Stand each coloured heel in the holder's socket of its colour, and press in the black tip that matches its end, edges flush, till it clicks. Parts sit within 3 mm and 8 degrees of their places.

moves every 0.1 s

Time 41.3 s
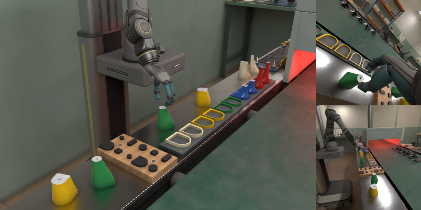C526 R505608471501600500557500418039t513514604i520565605m505565606e484513553

hold
hold
hold
R500507500
R500513500
R500518500500501501500
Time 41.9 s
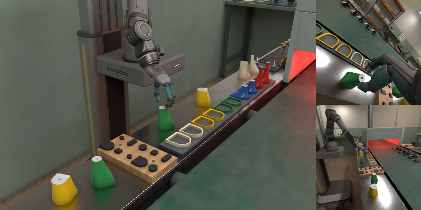C526 R505610472501600500557500418039t513514604i520565605m505565606e483513552

R500518499t500503500i500498500m500497499
R500515500t500505500i500496500m500494499
R500510500t500505500i500496500m500495500
R500505500t500504500i500496500m500496500
Rt500504500i500496500m500496500
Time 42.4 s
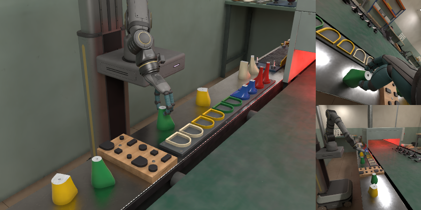C526 R505616472500600500557500418029t513519604i520561605m505560605e482515548

R501501499t500504500i500496500m500495500
Rt500504500i500496500m500495500
Rt500499500i500496500m501500500
R500500500i500498500m500501500
Rt500507499m500497499
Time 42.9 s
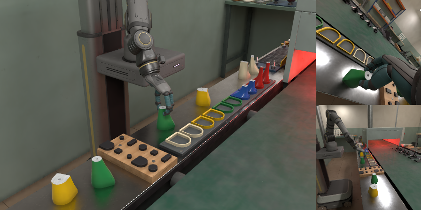C526 R505616471500600500557500418024t513519605i520556605m506557605e482516548

Rt501514497i499497499m499494498
Rt501511497i499498499m500495498
R503494501500497500500t501512497i499495499m500494498
R507483503500493500500t501511497
R516476509499484500500
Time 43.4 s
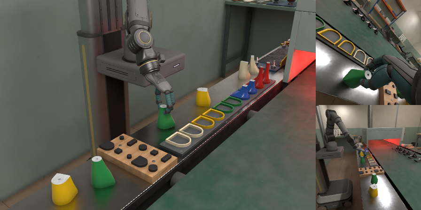C526 R506614472500600500560500420021t513522604i520557605m505556605e483515549

R528477516500475500500
R539483522500468500500
R546489526500464500500t501512497i499494498
R549493527500461500500t501513496i499493498m500493497
R550495528500461500500t501514496m500492497
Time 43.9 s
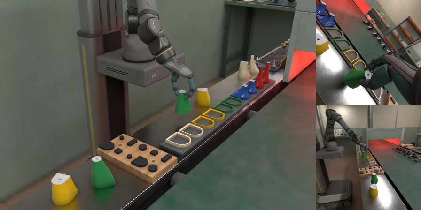C526 R522607482500600499590500456021t513522604i520556605m506556605e485513552

R550497528501461500500t501515496
R550498528501461500500m499492497
R549500527500460500500
R549500527500461500500
R550501528500461500500
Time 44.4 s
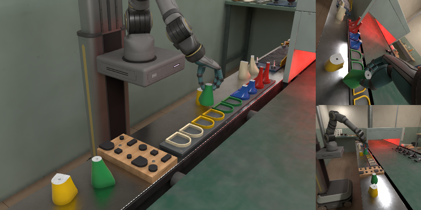C526 R543606493500600499599501511021t513523604i520556605m505556605e491517547

R550501528500461500500
R548502527500462500500
R544502525501465500500
R537503521501471500500
R529504516500477500500
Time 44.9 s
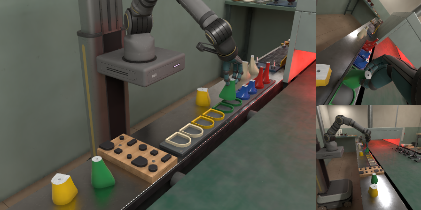C526 R566607507500600500574501568021t513523604i520556605m505556605e502526540

R518504510500485500500
R509502505
hold
hold
hold
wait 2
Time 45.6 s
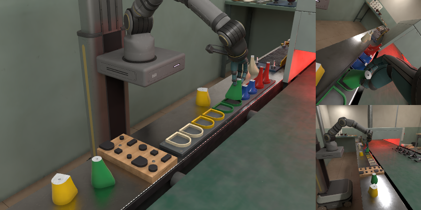C526 R570608509500600499564501577021t513523604i520556605m505556605e506530538

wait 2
R499505499501498500500
R499510499503497501500
R499513499
R499511499
R500509499
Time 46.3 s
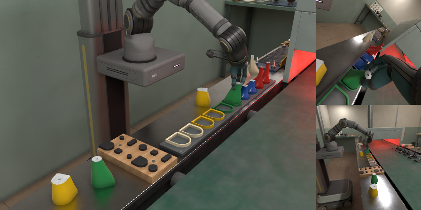C526 R570612509499600502562499579021t513523604i520556605m505556605e507533536

R500507499
R500504500
hold
hold
Rt500515496i499493498
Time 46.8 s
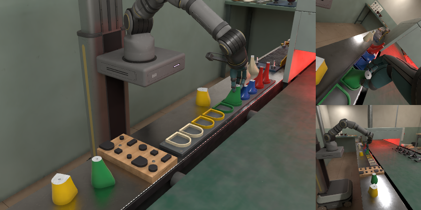C526 R570614509499600502562499578021t513523604i520556605m505556605e507534536

hold
Rt500511497i500494498m500494498
Rt500504499i500498499m500498499
Rt501500500i500501500m500501500
Rt500499500i500502500
Rt500498500i500502500m500502500
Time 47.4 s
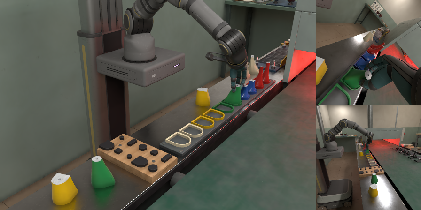C526 R570614509499600502562499578024t513521604i520558605m505557605e507534536

Rt500498500i500502500m500502500
R500497500t500494500i500505500m500506500
R500487500t500495500
R501474502t500498500i500502500m500502500
R505461511500498500500t500494500i500506500m500506500
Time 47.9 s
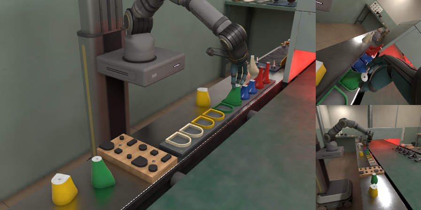C526 R570610509499600502562499579034t512516604i520563605m505563605e507532537

R510456523500496500500
R518461540500493500500
R524472553500492500500
R528483562500492499500
R528491565500492499500
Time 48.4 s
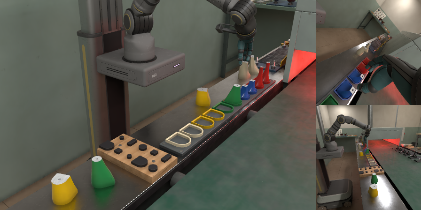C526 R579594531499600501553499585045t512511604i520568605m505568605e507523547

R528496565500492499500
R529498565500492500500
R529499565500492500500
R529500565500492499500
R529502565500491499500
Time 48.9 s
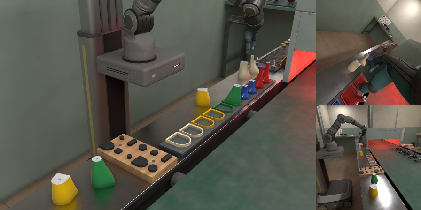C526 R592594560500600501542500591045t512511604i520568605m505568605e513521555

R529504564500492499500
R529507564500492499500
R527511563500492499500
R525516557500492499500
R522521549500494499500
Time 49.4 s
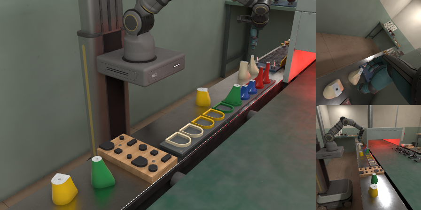C526 R605599589500600500530500595045t512511604i520568605m505568605e524526562

R515524534500495500500
R509524520
R503516508
hold
R500501500500500499500
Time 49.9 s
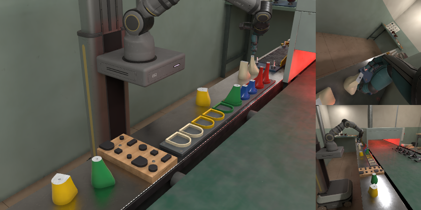C526 R608607596500600500527500596045t512511604i520568605m505568605e531532564

hold
hold
R499505499
R499512498
R499520498e506508500
R500525499e507510500
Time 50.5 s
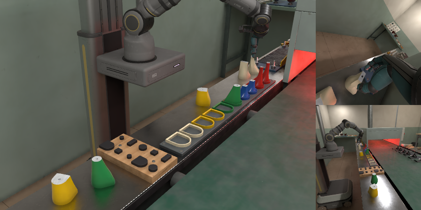C526 R608609596500600500526500596045t512511604i520568605m505568605e532533564

R500523500e507510500
R500519500t500504500i500497500m500497500e506509498
R499512499t500506500i500495500m500495500e504506499
R499508499t500506500e502504499
R499504499t500505500i500495500m500495500e501501500
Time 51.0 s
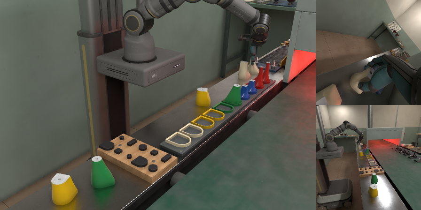C526 R608618596500600500526500596037t512515604i520565605m505565605e534537564

R500502499t500504500i500496500m500495500
Rt500504500i500496500m500495500
Rt500499500i500501500m501500500
Rt501505499i500499500m500498499
Rt501511498i499496500m500496499
Rt501514497i499494499m500493498
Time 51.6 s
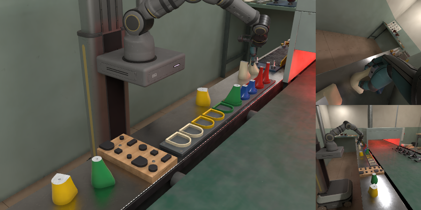C526 R608619596500600500527500596030t513518604i520561605m505561605e534537564

R499498499i499494499
R499487499500503500500t501513497i499493499m500492498
R498473497500507500500
R494456490501514500500
R488447481501520500500
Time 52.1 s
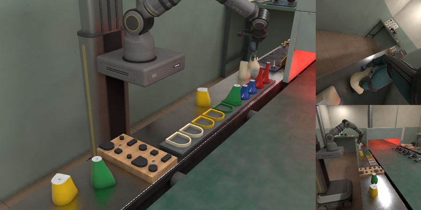C526 R607611595500600500534500594029t513519604i520560605m506560605e530531564

R479449467500528500500
R472458456500533500500
R467471446500536500500
R466482443501537500500
R465491441500537501500
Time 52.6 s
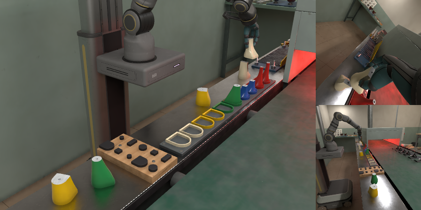C526 R596594575501600500575499566029t513519604i520560605m506560605e508513566

R465496441500537501500
R464499441500537501500
R464500441500537500500
R464500441500537500500
R465499442500537501500
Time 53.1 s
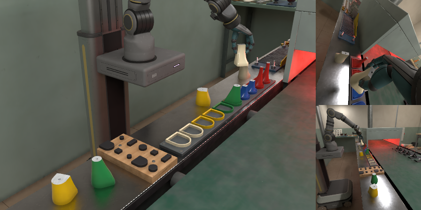C526 R580593549501600500599499513029t513519604i520560605m506560605e494507573

R465499442500537501500
R465500442500537501500
R465500441500538500500
R465500441500538500500
R465500441499538501500t500513497i500494498
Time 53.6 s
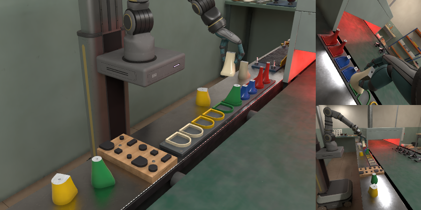C526 R564593522501600501589500455029t513519604i520560605m506560605e489506576

R465500441499537501500
R465501441499537501500
R465502441500537500500
R465503441500537501500
R465503440499538501500
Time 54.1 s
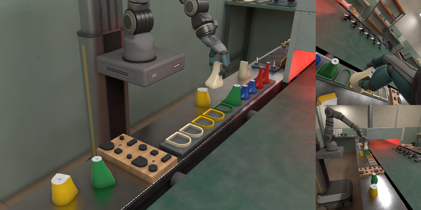C526 R548594496501600501550501413029t513519604i520560605m506560605e492507571

R465504440499538501500
R465505440499538501500
R465507441499537501500
R465509441499537501500
R465513441499538501500
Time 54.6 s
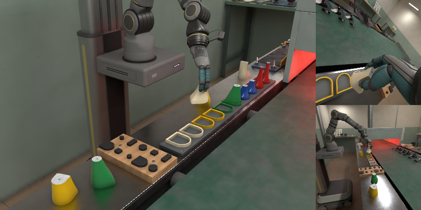C526 R533596469501600501493501400029t513519604i520560605m506560605e503514559

R466516442500537501500
R469522447500535501500
R474527454500531501500
R482529468499523501500
R489527480499516501500
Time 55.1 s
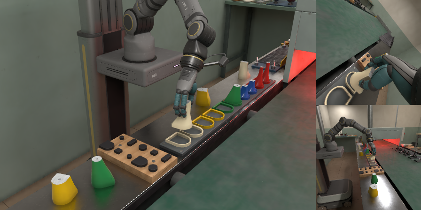C526 R520605448501600501447501415029t513519604i520560605m506560605e512532541

R495518491
hold
R500502500500501500500
hold
hold
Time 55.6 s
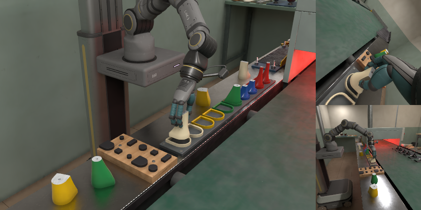C526 R518611445500600500438500421029t513519604i520560605m506560605e514536538

R501505500501500502500
R502510500502500503500
R502513500
R500511500502500501500
R500509500
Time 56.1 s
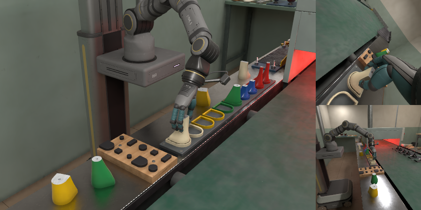C526 R519615445497600502438500422029t513519604i520560605m506560605e515539537

R500507500
R500505500
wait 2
Rt500507499i500497500m500496499
R500500500t500501500i500500501m500499500
Rt500499500i500501500m500501500
Rt500499500i500502500m500502500
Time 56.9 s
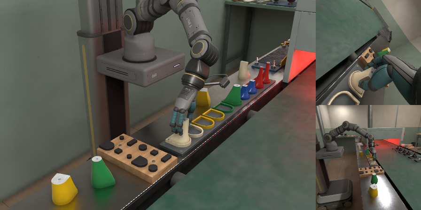C526 R519617445497600503438501422032t513517605i521562605m506562605e515540536

Rt500498500m500502500
R500498500t500497500i500503500m500503500
R500490500t500495500i500505500m500505500
R500480500i500504500
R500468500
R500461502500501500500t500501500i499499500m500499500
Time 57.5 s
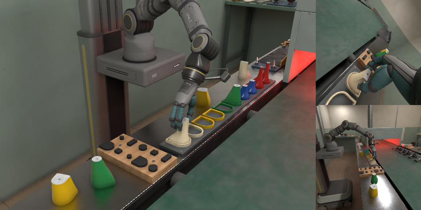C526 R519613445497600503438501421042t512512605i521567605m506567606e514538537

R501463511499506500500t500501500
R503470521498511499500
R504483529498514499500
R505492531498514499500
R504500526499512499500
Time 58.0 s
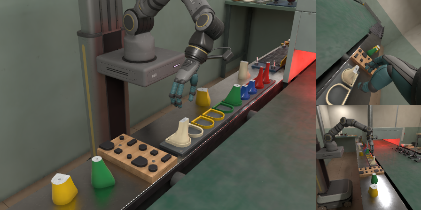C526 R520599454499600501427500432040t513513605i520565605m506566606e515530545

R502503519499509499500
R501504511
R500502505500502500500
hold
hold
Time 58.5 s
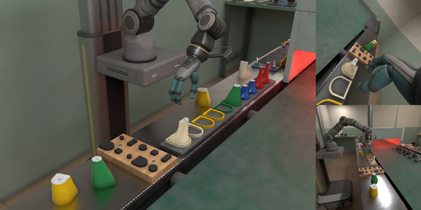C526 R520600459500600500422500438040t513513605i520565605m506566606e516528548

hold
B500497500
B500490500
B500480500
R499500498 B499469500
B499458500
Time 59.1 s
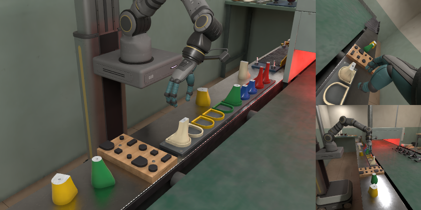C526 R516600453500600500422500438040t513513605i520565605m506566606e512528542

B499450500
B499443500
B499437500
B499433500
B499431500
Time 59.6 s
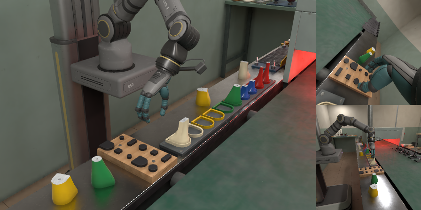C526 R496600430500600500422500438040t513513605i520565605m506566606e492528519

B499431499
B499432499
B499436500
B499441500
B499448500
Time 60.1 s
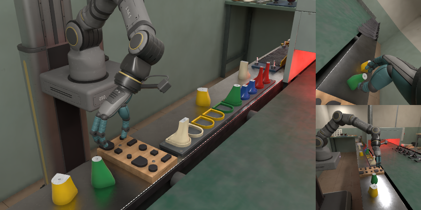C526 R474600403500600500422500438040t513513605i520565605m506566606e470528492

B499455500
B499465500
B499475500
B500486500
hold
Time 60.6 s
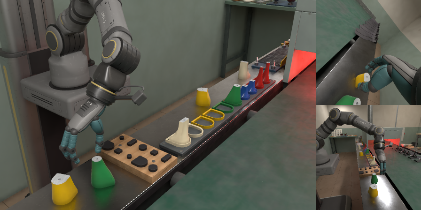C526 R463600390500600500422500438040t513513605i520565605m506566606e459528479

hold
hold
hold
hold
R501500509500504500500
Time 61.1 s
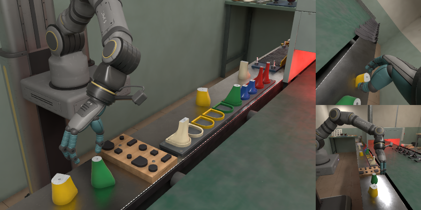C526 R463600390500600500422500438040t513513605i520565605m506566606e459528479

R503502520500508500500
R505506531500513500500
R506511536500516500500
R505516529500515500500
R503519519501511500500
